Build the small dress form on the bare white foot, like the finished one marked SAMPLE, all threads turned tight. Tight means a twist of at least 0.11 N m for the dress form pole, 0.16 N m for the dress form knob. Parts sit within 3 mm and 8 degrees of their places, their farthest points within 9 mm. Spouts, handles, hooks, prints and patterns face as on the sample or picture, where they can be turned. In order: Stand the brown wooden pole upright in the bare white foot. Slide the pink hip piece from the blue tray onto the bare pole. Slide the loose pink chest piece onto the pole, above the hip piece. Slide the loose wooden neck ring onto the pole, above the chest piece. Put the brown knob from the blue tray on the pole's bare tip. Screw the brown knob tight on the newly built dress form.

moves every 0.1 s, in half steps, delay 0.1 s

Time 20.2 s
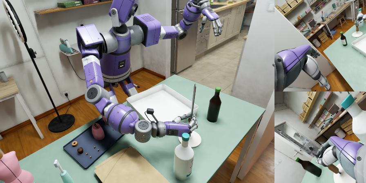C533 R546625385567511573573504432004t515536624i524555626m506556625r490543555e442609415 L602573514500600500447500585096t515512623i521394624m504394625r487393622e572585574

R500510500
hold
hold
hold
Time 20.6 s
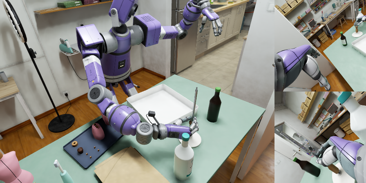C533 R547629385568511573573505431004t515536624i524555626m506556625r490543555e444610416 L602573514500600500447500585096t515512623i521394624m504394625r487393622e572585574

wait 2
R500502502
hold
R500504502
R500506502
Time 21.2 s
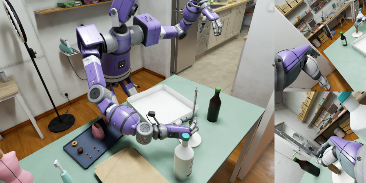C533 R547629385568511573573505431004t515536624i524555626m506556625r490543555e444610416 L602573514500600500447500585096t515512623i521394624m504394625r487393622e572585574

R500508502
R500508500
hold
R500502500
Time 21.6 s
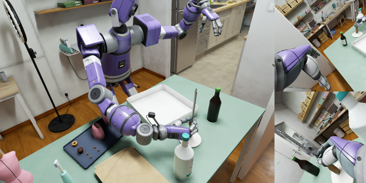C533 R547631385568511573573505431004t515536624i524555626m506556625r490543555e444610417 L602573514500600500447500585096t515512623i521394624m504394625r487393622e572585574

hold
hold
R500500502500502500500t504516495m500494498
R500502502500506500500
R498504502498510500500
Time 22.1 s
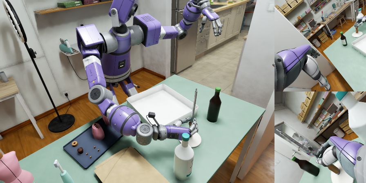C533 R547631385568511572572505431004t515536624i524555626m506556625r490543555e444611417 L602573514500600500447500585096t515512623i521394624m504394625r487393622e572585574

R496504502498514498500
R496504504498520498500
R496504504498522498500
R496502504500520500500
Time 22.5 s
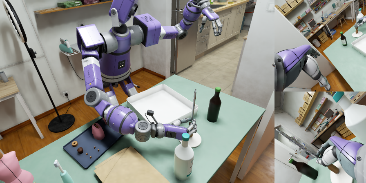C533 R547632385575511565565503424004t516536625i524555626m507556625r490543555e438615418 L602573514500600500447500585096t515512623i521394624m504394625r487393622e572585574

R498502504500518500500
R498500502500514500500
R498500502500508500500
hold
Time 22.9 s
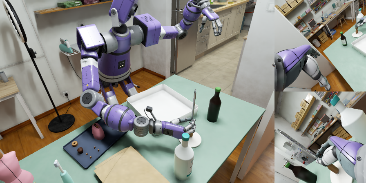C533 R546632386583511554555503416004t516537625i524555626m507556626r490543555e431617419 L602573514500600500447500585096t515512623i521394624m504394625r487393622e572585574

hold
Rt502512496i498493498m499495498 L496502488
Rt501504499i499498499m500498499 L493504472498502502500
R494496496t500499500i500501500m500501500 L488510444498504504500
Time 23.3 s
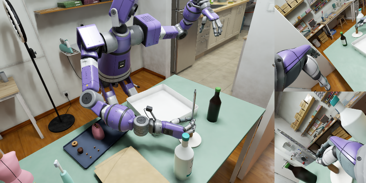C533 R546632386583511554554503416004t516537625i524556626m506557626r490543555e431618419 L602574513500600500447500585096t515512623i521394624m504394625r487393622e572584574

R484490491t500498500m500501500 L483514421498506506500
R469482483500496500500t500498500i500501500m500501500 L478516401496508506500
R453474478498492500500t500497500i500502500m500503500 L472518387494510508500
R437476480496482504500t500493500i500508500m500507500r500498504 L473522379494510508500
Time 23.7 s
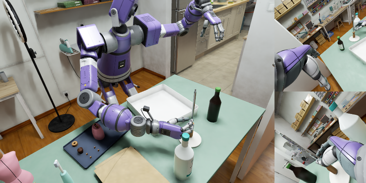C533 R542630384582511556556503417008t516535625i524557626m507558626r490543555e428617418 L598576496496600498452500588096t515512623i521394624m504394625r487393622e574579573

R423482485494472508500t500499500i500502500m500501500r500497506 L473522377496508508500
R408492495490460512500t500495500i500506500m500505500r500498508 L473522377496508508500
R400502504485452513500t499492500i500509500m500509500 L473520379494508510500
R393508512481446513500t499486499i500515499m500515499r500500504 L473520379494510510500
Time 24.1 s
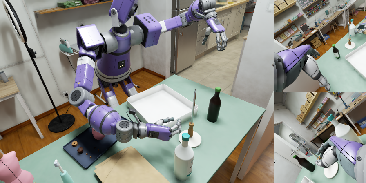C533 R528627382571518568569502428016t516531625i524562626m507562626r490541561e421611415 L593580474491600497457499590096t515512623i521394624m504394625r487393622e578562566

R391512516479444513500t500483499i500517499m500517499r500500503 L473520377494510508500e513426416
R391512520478442511500t500482500i500517500m500517500 L473522375494508508500
R391514520478442509500t500486500i500513500m500513500 L473522377494508510500
R391514522476440507500 L473520377494510508500
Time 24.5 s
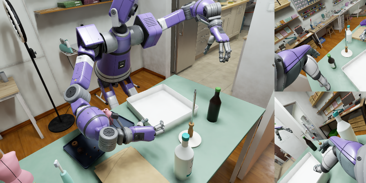C533 R505630385540533585590501457053t515513624i524581625m507581625r490541566e419604411 L587585450484599495463499593096t515512623i521394624m504394625r487393622e581546549

R395514522476442505500 L474518381494510508500
R393512524474440503500e496470488 L476518387496508508500
R393514524476442501500e486472489 L480516403496506506500
R391514524476442497500 L485510429496504504500
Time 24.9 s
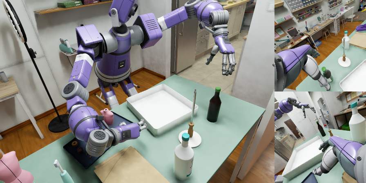C533 R481633390504549587600501495069t515505624i524589625m507589625r490541566e419599409 L582589426478597494469499595096t515512623i521394624m504394625r487393622e581540527

R393514526476442495500 L490506458496502504500
R391512528476442493500 L495502480498502502500
R391512528476442491500
R401512524480448489500e442478508 L500498498
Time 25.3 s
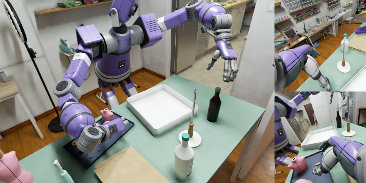C533 R455636395470565570592500539069t515505624i524589625m507589625r490541566e411596409 L580590415475597493471500596096t515512623i521394624m504394625r487393622e579540516

R413512521484454489500e446470506
R437510516488466492500e458470504
R460506510494478496500
R482502505498490498500
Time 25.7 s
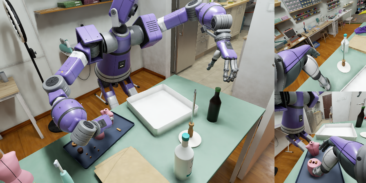C533 R439639398457574552577500563069t515505624i524589625m507589625r490541566e399591410 L580590415475597493471500596096t515512623i521394624m504394625r487393622e579541516

hold
hold
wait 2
R500506500
R498516502
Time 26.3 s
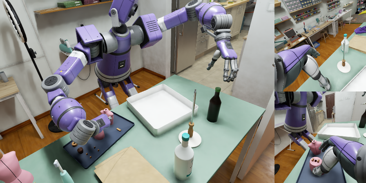C533 R437639398456574551576500565069t515505624i524589625m507589625r490541566e398590411 L580590415475597493471500596096t515512623i521394624m504394625r487393622e579540516

R494528506
R492536510
R492542510
R492544510
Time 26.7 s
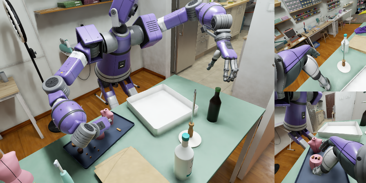C533 R436644399456574551576500565069t515505624i524589625m507589625r490541566e398592411 L580590415475597493471500596096t515512623i521394624m504394625r487393622e579540516

R492540510
R492532508
R496522506
R498514504
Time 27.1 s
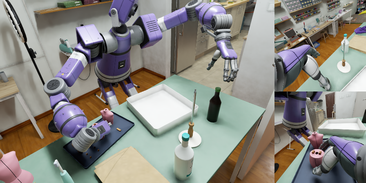C533 R434652401456574551576500565069t515505624i524589625m507589625r490541566e398595413 L580590415475597493471500596096t515512623i521394624m504394625r487393622e579540516

hold
hold
R500500500t500504500i499497500m500497500
Rt500510500i499491500m500492500
Rt500513500i500487500m500488500
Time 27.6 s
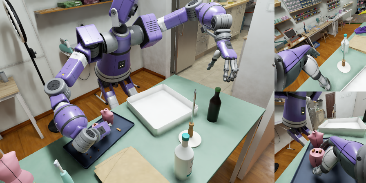C533 R434653401456574551576500565066t515507624i524587625m507587625r490541566e398596413 L580590415475597493471500596096t515512623i521394624m504394625r487393622e579540516

Rt500512500i500488500m500488500
Rt500510500i500488500m500488500
Rt500499500i499500500m499500500
Rt501505499i500500499m499500499r500500499
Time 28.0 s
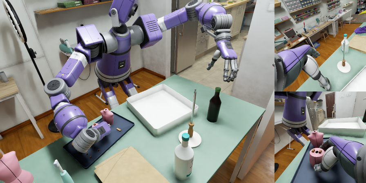C533 R434653401456574551576500565045t515515625i524575626m507576626r490541566e398596413 L580590415475597493471500596096t515512623i521394624m504394625r487393622e579540516

Rt501510498i500499499m499499498r500500497
Rt501512498i500496499m500496498
R500494500t500511499i499493500m500493499r500500497
R500486500r500500497
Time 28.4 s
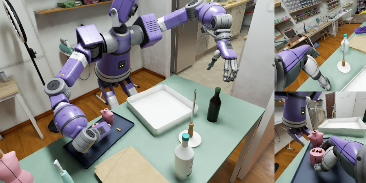C533 R434653401456574551576500565044t515518624i524577625m506578625r490541563e398596413 L580590415475597493471500596096t515512623i521394624m504394625r487393622e579540516

R500474500i499493499m500493499
R500466500i500494499r500500497
R500460500t500511498
R500460500m500495499r500501497e488476498
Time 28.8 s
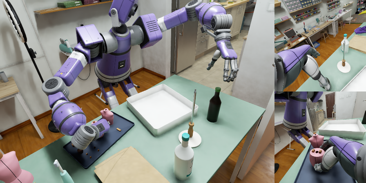C533 R434649401456574551576500565043t515517624i523574625m506576625r490541560e396594413 L580590415475597493471500596096t515512623i521394624m504394625r487393622e579540516

R500470500
R500482500
R500490500t501511499r500501498
hold
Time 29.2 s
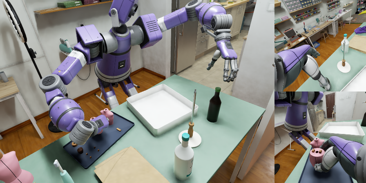C533 R434642401456574551576500565042t514518624i524574625m506576625r490542557e394590413 L580590415475597493471500596096t515512623i521394624m504394625r487393622e579540516

hold
hold
R510494496500504500500
R522484493500510502500
R542470488500518500500
